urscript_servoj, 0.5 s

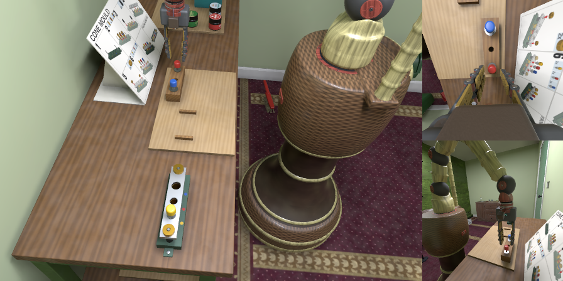R joints 12 21 36 87 0 36 -99, 591 -118 125, 1 0 -100, 100 -5 1, 40. Torso joints 267. Base. Camera 487 881 835, -3 -64 -77, -100 -1 5
servoj([0.2104, 0.3636, 0.6274, 1.5203, 0.0065, 0.6208, -1.7356])
rq_move(178)
set_torso([0.267])
set_base([0.000, 0.000, 0.0000])

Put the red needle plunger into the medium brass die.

servoj([0.2092, 0.3793, 0.6341, 1.5138, 0.0067, 0.6048, -1.7343])
set_base([0.000, 0.000, 0.0002])
